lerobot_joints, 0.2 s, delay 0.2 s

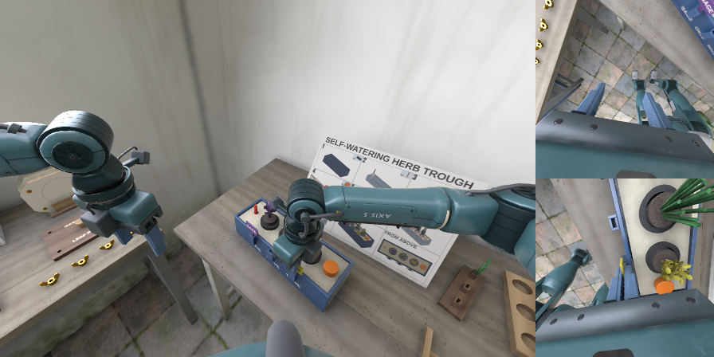R joints 78 24 -93 109 -103 85 36, 382 -41 115, 1 1 -100, 75 -66 0, 3. L joints 116 67 -110 132 99 -87 49, 333 252 245, 1 2 -100, -24 -97 -2, 67. Torso joints 486. Base. Head 4 38. Camera 115 5 576, 79 5 -62, 6 -100 0
{"right_j1.pos": 77.9, "right_j2.pos": 24.5, "right_j3.pos": -93.0, "right_j4.pos": 108.6, "right_j5.pos": -103.4, "right_j6.pos": 85.3, "right_j7.pos": 36.3, "right_grip.pos": 2, "left_j1.pos": 116.2, "left_j2.pos": 67.1, "left_j3.pos": -109.7, "left_j4.pos": 132.1, "left_j5.pos": 99.5, "left_j6.pos": -87.3, "left_j7.pos": 49.2, "left_grip.pos": 61, "t1.pos": 485.6, "forward.pos": 0.0, "left.pos": 0.0, "turn_left.pos": 0.0, "pan.pos": 3.6, "tilt.pos": 38.0}

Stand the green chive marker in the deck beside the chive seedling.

{"right_j1.pos": 77.9, "right_j2.pos": 24.5, "right_j3.pos": -93.0, "right_j4.pos": 108.6, "right_j5.pos": -103.4, "right_j6.pos": 85.2, "right_j7.pos": 36.3, "right_grip.pos": 15, "left_j1.pos": 116.2, "left_j2.pos": 67.1, "left_j3.pos": -109.7, "left_j4.pos": 132.1, "left_j5.pos": 99.5, "left_j6.pos": -87.3, "left_j7.pos": 49.1, "left_grip.pos": 61, "t1.pos": 485.6, "forward.pos": 0.1, "left.pos": 0.1, "turn_left.pos": 0.0, "pan.pos": 3.6, "tilt.pos": 38.0}
